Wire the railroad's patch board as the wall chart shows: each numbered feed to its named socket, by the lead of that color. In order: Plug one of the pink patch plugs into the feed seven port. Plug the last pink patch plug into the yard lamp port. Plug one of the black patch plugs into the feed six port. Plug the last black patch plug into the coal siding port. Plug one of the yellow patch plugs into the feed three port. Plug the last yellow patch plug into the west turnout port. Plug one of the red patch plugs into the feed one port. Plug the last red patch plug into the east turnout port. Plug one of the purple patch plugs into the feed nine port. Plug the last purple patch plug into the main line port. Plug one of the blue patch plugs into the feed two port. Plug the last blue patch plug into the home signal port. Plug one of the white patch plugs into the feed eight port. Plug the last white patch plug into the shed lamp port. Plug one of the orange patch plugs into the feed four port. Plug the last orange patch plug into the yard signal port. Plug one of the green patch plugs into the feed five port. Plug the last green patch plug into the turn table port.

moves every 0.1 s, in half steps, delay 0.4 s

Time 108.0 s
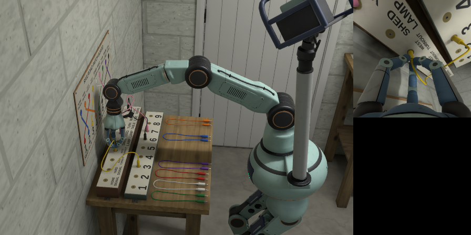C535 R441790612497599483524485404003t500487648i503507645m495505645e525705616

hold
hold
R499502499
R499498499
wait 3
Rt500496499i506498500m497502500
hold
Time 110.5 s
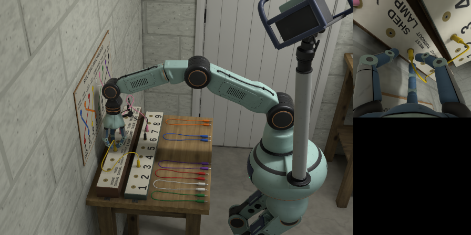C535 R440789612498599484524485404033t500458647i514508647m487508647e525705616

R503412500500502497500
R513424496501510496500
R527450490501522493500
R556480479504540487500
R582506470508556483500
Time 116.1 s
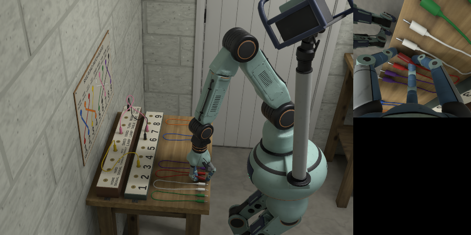C535 R527809582499600500401499514023t500456646i507504646m495503645e560667597

R496502499495500459500
R497500500494500458500i500500499m501500500
R497498500494500466500
R500498500497500483500t500501501
R500500500
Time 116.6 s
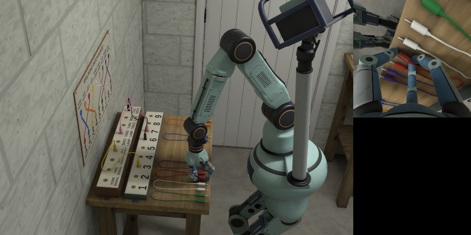C535 R528809582511599499402511514022t500457647i506503646m494503646e556669598

Rt500501500i499500500
R500500500
hold
hold
hold
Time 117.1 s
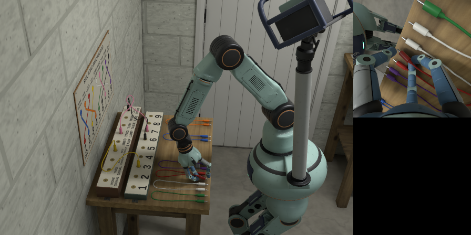C535 R528808582534594495407534513023t500455647i506503645m494503646e548675598

hold
R500500500497500483500
R497500500495500468500
R496502501495500462500
R497502500495500462500
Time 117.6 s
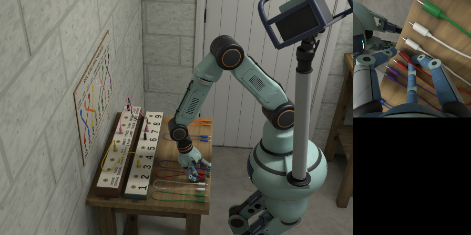C535 R528808582534594495407534513023t500455646i506503646m494503646e549675598

R499500501495500462500
R499500501495500465500
R499502501497500477500
hold
R501500499
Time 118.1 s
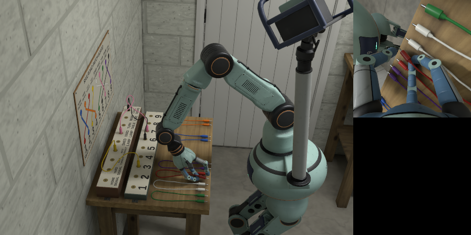C535 R528808582554584492417554512023t500455646i506503646m494503646e539684598

R501500499500500500500
hold
Rt500507501
Rt500503502
Rt500503502
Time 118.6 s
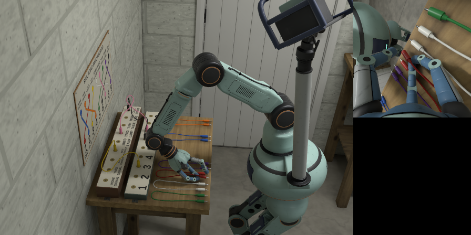C535 R528807582570571490430570510023t500455646i506503646m494503646e533692599

Rt500503502
hold
Rt500504502
Rt500504502
Rt500505501
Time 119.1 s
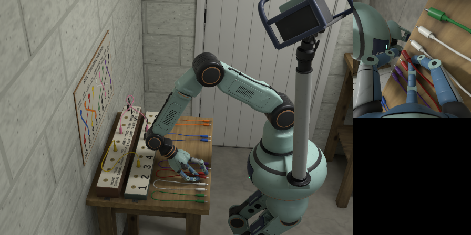C535 R528807582570571490430570510020t500459648i506503646m494503646e533692599

Rt500507500
Rt500508500
Rt500508499
Rt500508499
Rt500508499
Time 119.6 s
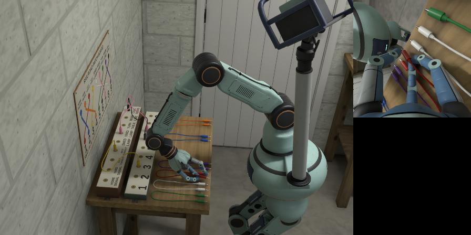C535 R528807582570571490430570510016t500465651i506503646m494503646e533692599

Rt500508499
Rt500508498
Rt500510496
Rt500512495i499498499m501498498
R500494500t500512495i499496498m500496498
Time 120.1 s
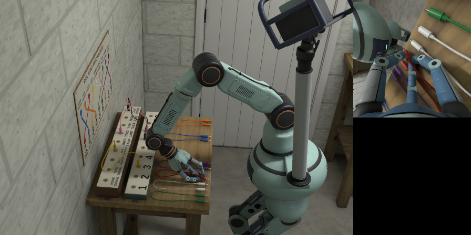C535 R528807582570571490430570510008t500477650i506503646m494503646e533692599

R500490500i499494498m501495498
R500482500i497492497m502493498
R500474500t500508498i497492497m503493498
R500468500
R500466500
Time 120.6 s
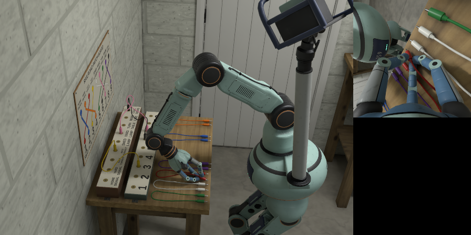C535 R528807582570571490430571510006t500484648i506506646m494505646e533692599

R500470500
R500478500
R500488500
hold
hold
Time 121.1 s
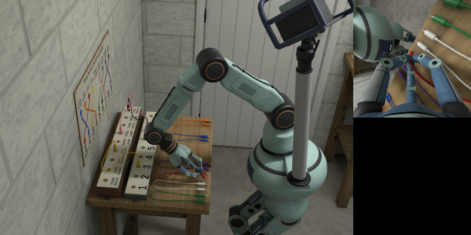C535 R528801582570571490430570510003t500487648i508503646m493500646e536687599

R500490500
R497476500501502499500
R487454496509508503500
R473436491519516510500
R450436485530530518500
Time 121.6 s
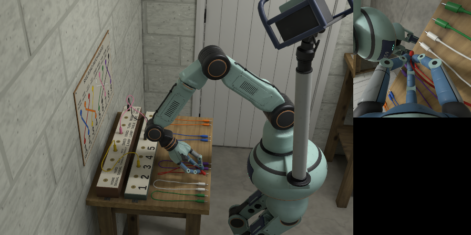C535 R528797582570571490430570510003t500487648i508503646m493500646e538685599

R429446479540544525500
R412462473543556530500
R406478470540560530500
R403488470537566531500
R403492470533570529500
